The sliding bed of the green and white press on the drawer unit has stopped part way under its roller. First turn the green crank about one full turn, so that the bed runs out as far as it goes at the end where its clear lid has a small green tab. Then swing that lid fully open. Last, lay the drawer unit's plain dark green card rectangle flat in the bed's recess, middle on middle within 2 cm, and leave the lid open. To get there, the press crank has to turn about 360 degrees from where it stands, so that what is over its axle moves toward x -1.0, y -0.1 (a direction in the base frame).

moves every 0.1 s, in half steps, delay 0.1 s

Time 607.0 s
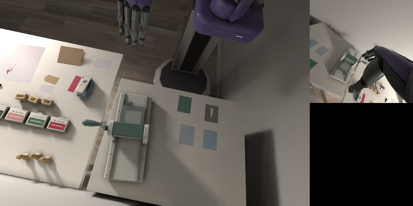C569 R500576336500600500481500402093t515490622i521603619m504605623r487605619l472601598e519539376

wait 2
Ri501500500r500493502l500498501
Ri502500500m501500500r500464501l501481507
Rm502500500r501442485l504457503
Rm502500500r503439464l509439482
Ri501500500r504461461l509451468
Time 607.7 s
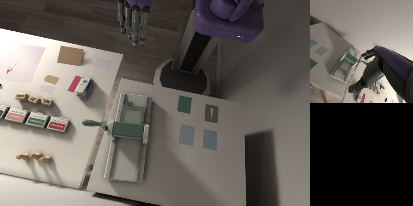C569 R500576336500600500481500402093t515490622i523603619m505605623r487571621l473582605e519539376

Rr503483472l507474470
Rl503492484
Rr500498494l502498494
R492508494497500500500t500502500m500499500l501499497
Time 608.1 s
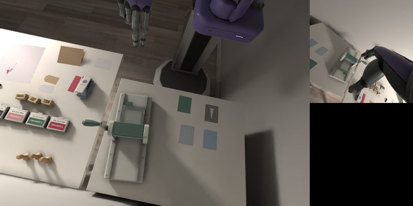C569 R500576336500600500481500402093t515490622i524603619m506605623r491532581l481533574e519539376

R478524479493498501500t500509502i500496501m500495501r500499497l501500497
R467534471489498502500t500502500i500499500m500498500r500500499l501500499
R464538468486498502500t500503500i500497501m500496500
R464540468486498502500t500501499m500497500
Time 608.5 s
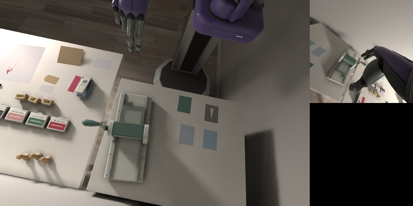C569 R497580333500600497482497402092t515495623i524601620m506602623r491531578l481532570e516543375

R463540469486498502500t500503500i500498501m500496500
R463540469486500502500t500503500i500496502m500496500
R463538469487500504500t500504500i500499501m500496500
R464538468487498504500i500496501m500496500
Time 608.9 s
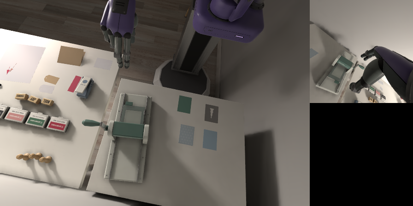C569 R489588326499599487483487402088t515497622i524599620m506599623r491531578l482532570e509553372

R464538468486498502500t500504500i500496501m500496500
R464540468486498502500t500504500m500496500
R463540466486498502500t500504500i500497501m500496500
R464540468487498504500t500503500i500496501m500496500
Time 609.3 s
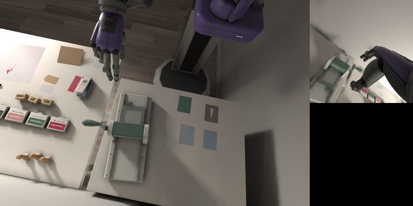C569 R480598317497597476485476404077t515501622i524594622m506593623r491531578l482532570e502563369

R464540468487498504500t500503500i500495501m500496500
R464540468486498502500t500506500i500495501m500496500
R463540469486498502500t500503500i500495501m500495500
R463540469486498502500t500505500i500493500m500495500
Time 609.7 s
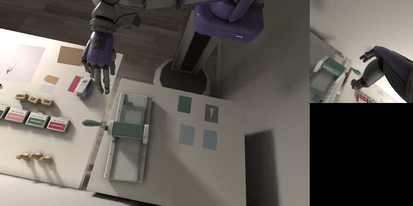C569 R472607310496594467487466407068t515506622i524589623m506588623r491531578l482532570e495573366

R464540468489500502500t500507500i500498500m500495500
R464540468489500502500t500509500i500497500m500495500
R464538468486498502500i500497500m501495500
R464538468486498502500t500506500i500493500m501494500
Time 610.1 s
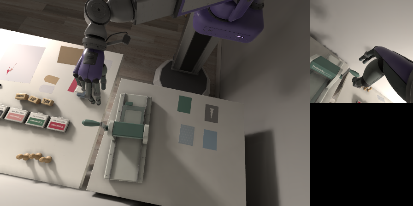C569 R464615302495591458489458410055t515513622i524584623m506582623r491531578l482532570e487584362

R464540468486498502500t500501499i500501500m500497499
R466538469487498504500t501511497i499495500m500491498r500499497l501500498
R467536471489498502500t500496500i500501500m500498500r500500499l501500500
R478526479493500501500t499498501i500497500m500497501
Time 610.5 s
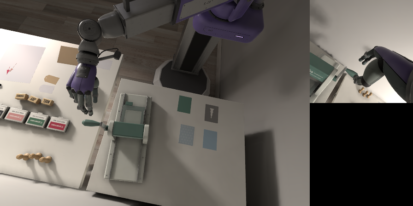C569 R456624295495586449491449414044t516520621i523581623m506576622r491531578l482532570e479595357

R489510491496500501500t499498501i501495500m500500501r500501501
Rt500503500i500494500l500501501
Rt501512498i500498500m500495499r500500499
Rt502527492i499492498m499487496r500499496l501500497
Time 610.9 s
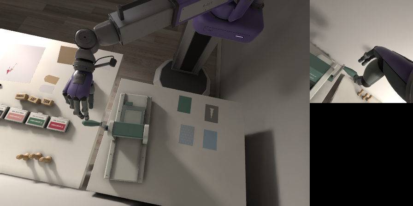C569 R453627292494584446492446416040t515519622i524575623m506574623r491531578l482532570e475599355

Rt500500501i500499500m500501500r500499500l501500500
Rt499492502m500505501r500500501
hold
hold
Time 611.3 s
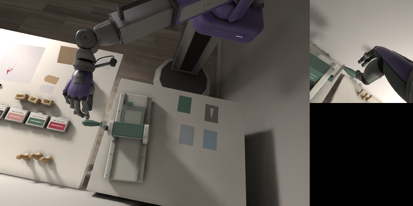C569 R453627292494584446492446416028t516528621i523572623m506570622r491531578l482532569e476599355

hold
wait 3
R504496502
hold
hold
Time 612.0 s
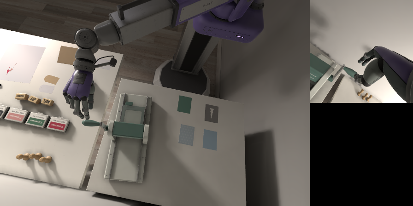C569 R453627292494584446492446416036t515522622i524573623m506573623r491531578l482532570e476599356

hold
R499524484
R497550467
R496562457
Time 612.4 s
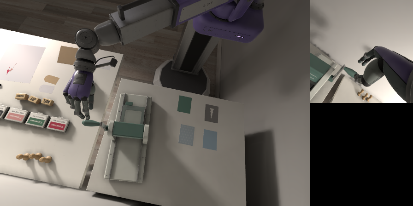C569 R453629291494584446492446416036t515522622i524573623m506573623r491531578l482532570e476601354

R497562459t500502500i500497500m500498500
R498546469
R499528482t500503500i500495500
R500516489t500504500m500496500
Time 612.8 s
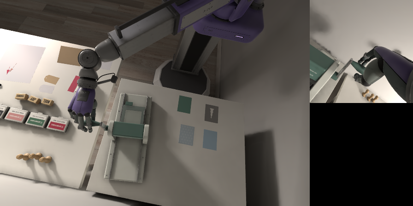C569 R452642282495584446492446416033t515523622i524571623m506572623r491531578l482532570e474612347

R500514492t500505499i500496499m500497499r500500498l500500499
R502508496499500499500t500501500i500499500m500499500r500500499l500500501
Rt500501500m500499500
Rt500499500i500501500r500500501
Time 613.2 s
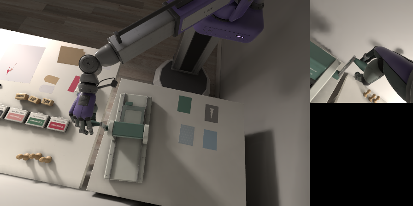C569 R452645280495584446492445417025t515528622i524567623m506569622r491531577l482532570e474614345

Rt500501500i500497500
Rt500504500i500493499m500496500
Rm500495500
Rt500504500i500494499m500495500
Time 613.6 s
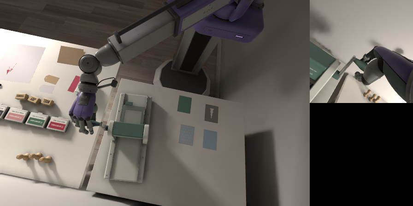C569 R452645281495584446492445417020t515529622i524563623m506566623r491532577l481532570e474614345

Rt500504500m500495500
Rt500504500m500495500
Rt500504500i500498500m500495500
Rt500504500i500497499m500495500
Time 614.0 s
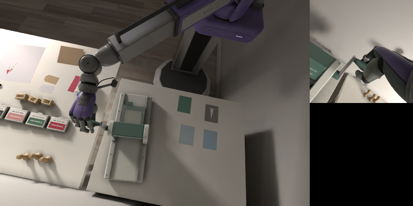C569 R452645281495584446492445417011t515534622i524559622m506560623r491532577l481532570e474614345

Rt500504500i500501500m500495500
Rt500504500m500495500
Rt500504500i500506501m500495500
Rt500502500
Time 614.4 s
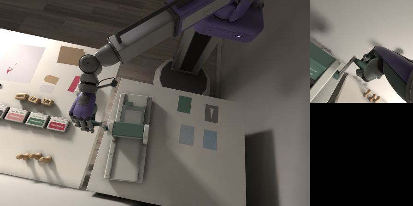C569 R452645281495584446492445417004t515538622i524560622m506554623r491532577l481532570e474614345

Rt500503498i500501500m500499499r500499499l501500499
Rr500499496l501500497
Rt500505498i500497500m500499499l502499497
Rt500504499r500499496l502500497
Rm500499500r500499496l501500497
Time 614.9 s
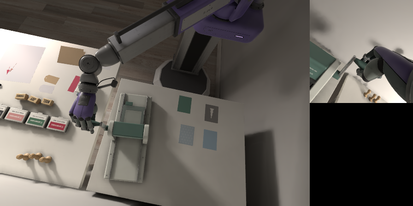C569 R452645281495584446492445417002t515540621i524562622m506552622r492531575l482531568e474615345

Rr500499496
Rl501500498
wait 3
R503498509r500500499
R504498519
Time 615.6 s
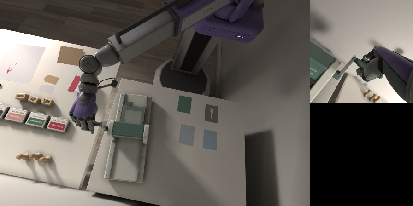C569 R452645280495584445492445417001t515540621i524560622m506551622r492530571l482531564e474615345

R503502530
R504508540i499498500
R505516547t500502500
R505522547
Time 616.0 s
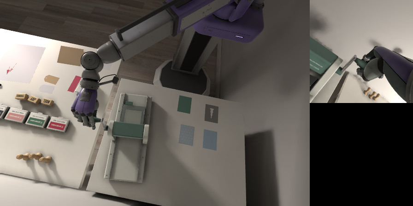C569 R452646286495584445492445417000t515541621i524561623m506552622r492530571l482531564e474615350

R504532543
R503540538m500498499
R505546531
R503548521
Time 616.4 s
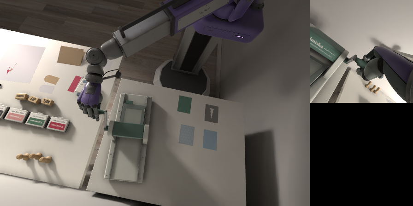C569 R453653295495584445492445417000t515541621i523561623m506552622r492530571l482531564e476621358

R502550511
R501554504
R500554494t500503499
R499552484
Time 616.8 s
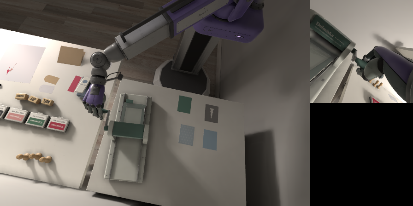C569 R454664298495584445492445417000t515541621i523560622m506551622r492530570l482531563e476631361

R498548474
R500544467
R499536460
R499530455
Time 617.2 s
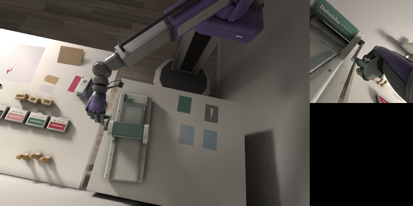C569 R453674293495584445492445417000t515541621i523560622m506551622r492530570l482531563e475640356

R498522448
R498512445m500499500
R498500445
R498490445
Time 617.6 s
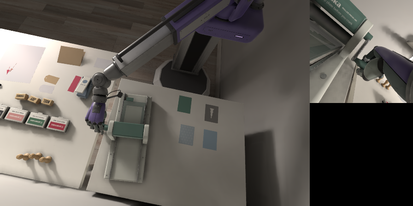C569 R452680284495584445492445417000t515540622i523559622m506551622r492530569l482531563e473645347

R498480445
R496472449
R497464456
R499456460
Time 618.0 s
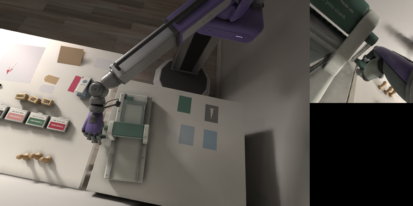C569 R451678272495584445492445417001t515539622i523559622m506550622r492530570l482531563e471643336

R498450469
R499446476
R500442486
R500442494
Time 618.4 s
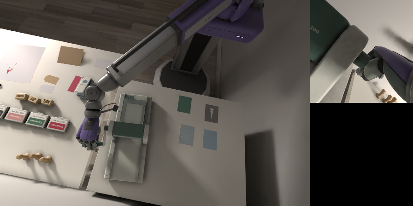C569 R450668264495584446492445417000t515540622i523559622m506551622r492530570l482531563e471635330

R501440504
R502442511
R503444521
R505450528
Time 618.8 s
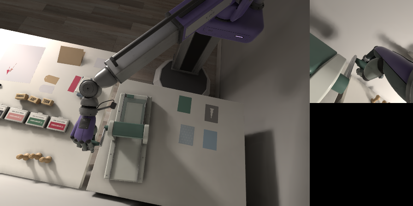C569 R450657264495584446492445417000t515540622i523559622m506551622r492530570l482531563e471625330

R506454536
R506460541
R505470547
R505478547
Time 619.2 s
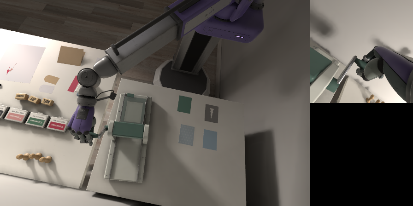C569 R451648271495584445492445417000t515540622i523559622m506551622r492530570l482531563e472617336

R506484541
R504490534
R503494527
R502496520
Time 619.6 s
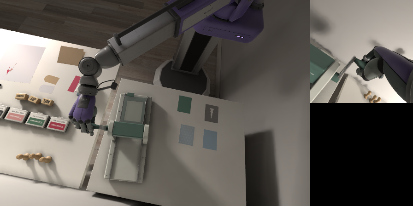C569 R452645279495584445492445417001t515540622i523560622m507551623r492530570l482531563e474615344

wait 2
R501498504
hold
Rt500502500
Rt500501500i500499500m500499500l501500500
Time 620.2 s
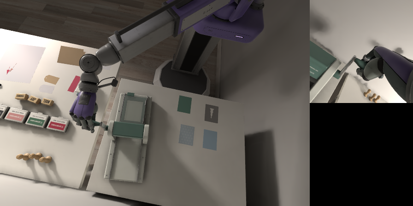C569 R452645281495584446492445417002t515541622i523562623m507553623r492530570l482531563e474614346

Rt500499500i500499500m500500499l500501500
Ri500501500m500500499l500500501
Rt500499499m500500499l500500501
Rt500498500i500501500m500501500l501500500
Rt500496500i500502500m500503500
Rt500492501i500506500m500509500r500500502l500500502
Rt500490500i500511499m500516499r500501503l500500504
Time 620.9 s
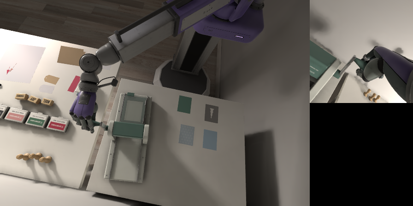C569 R452645282495584446492445417008t515537622i524565623m507556623r492530570l482531563e474614346

Rt500488500i500512499m499515499r500500505l500500504
Rt500490500i500507500m499509500r499501503l501501504
Ri500502500r499501503
Ri500498500r499501503l500501502
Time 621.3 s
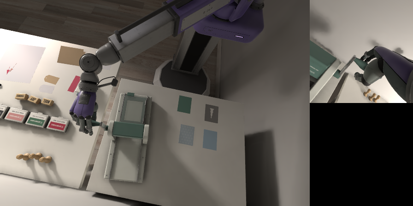C569 R452645282495584446492445417034t515525622i524577623m506572623r492530575l482531568e474614346

Ri500497500l500501502
Ri500497500r500500501
Ri500497500
hold
R501496501t500499500i500500501m500501500
R502478514i500501500
R505458528t500498500i500502500m500502500
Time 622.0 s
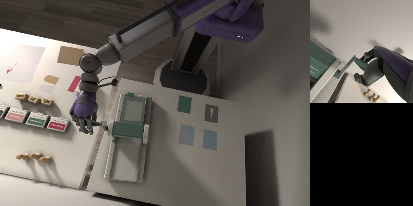C569 R452645282495584446492445417034t515523622i524572623m506572623r491531578l482532570e474614346

R508446544499498501500
R515450554497494503500
R526488566497488503500t500499500i500501500m500501500
R536528573496482501500t500499500i500501500m500501500
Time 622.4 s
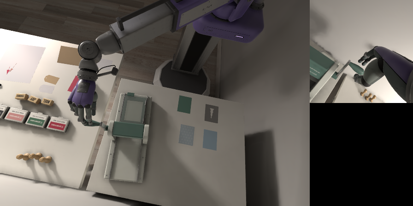C569 R454635290495583445494444417038t515521622i524574623m506574623r491531578l482532570e476607354

R543548575496480498500m500501500
R547554574494482497500t500499500i500501500m500501500
R550556571492482497500t500498500m500501500
R553554571492482497500i500501500m500501500
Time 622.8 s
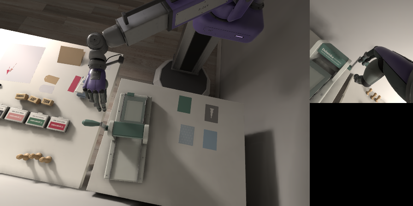C569 R462643305502581441504441419040t515520622i524575623m506575623r491531578l482532570e479615368

R556552571490484495500i500501500m500501500
R557548570489484497500t500499500i500501500m500501500
R560546570486484497500i500501500m500501500
R561544569486486497500t500499500i500501500m500501500
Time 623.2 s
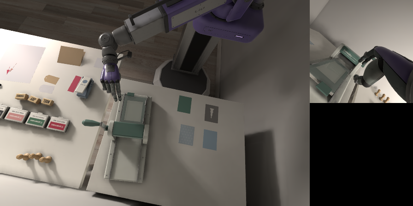C569 R474654320511576436512435425042t515519622i524576623m506576623r491531578l482532570e484627382

R555536559486488497500m500501500
R544526544489492497500
R525514524
R508504509499498499500
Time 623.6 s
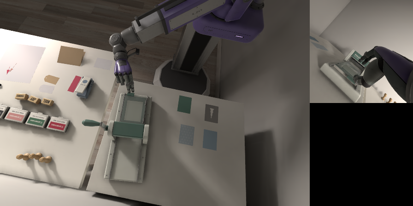C569 R486661332517568429516427433044t515518622i524577623m506577623r491531578l482532570e491638393

hold
hold
R501500499
hold
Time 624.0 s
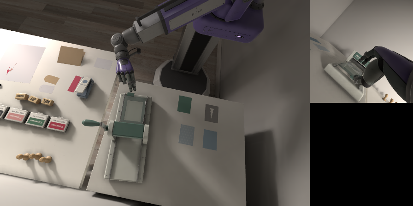C569 R487662333518568429516427434044t515518622i524577623m506577623r491531578l482532570e492639394

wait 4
R500500500
hold
hold
hold
R500512494
R499526487
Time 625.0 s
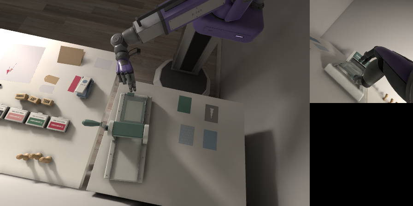C569 R487662333518568429516427434044t515518622i524577623m506578623r491531578l482532570e492639394

R498530486501498501500
R498526486
R499516484
R501504483
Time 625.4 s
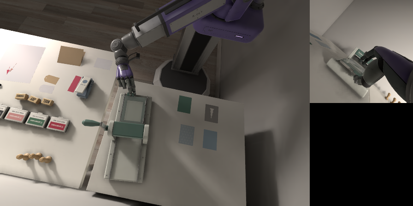C569 R486668330518568429517427434044t515518622i524577623m506578623r491531578l482532570e490644391

R499496484
R498488486
R499478484
R501468483
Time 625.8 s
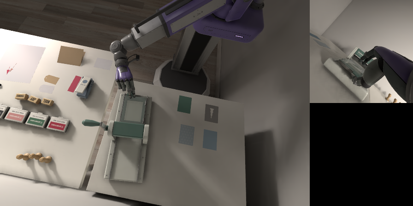C569 R486667327518569430517427433050t517512623i524577623m506578623r491531578l482532570e490643388

R509454486t498505499
R519442494t499504500
R533440497
R540446496
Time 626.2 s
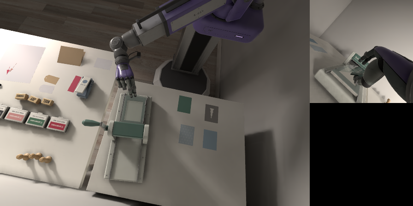C569 R488657325518569430517427433044t514518622i524577623m506578623r491531578l482532570e492636386

R548456496
R554464496t501500500
R558474495t501499500
R555484495
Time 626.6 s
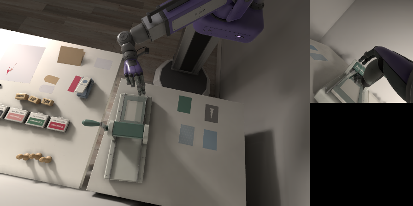C569 R499648324518569430517427434043t514519622i524577623m506578623r491531578l482532570e502627386

R545494496t500499500
R535498497t500499500
R520500498
hold
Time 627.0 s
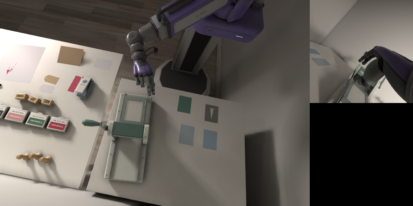C569 R508647323518569429517427434044t515518622i524577623m506578623r491531578l482532570e511625386

hold
hold
R497474503
R491450503
R490440493506502500500
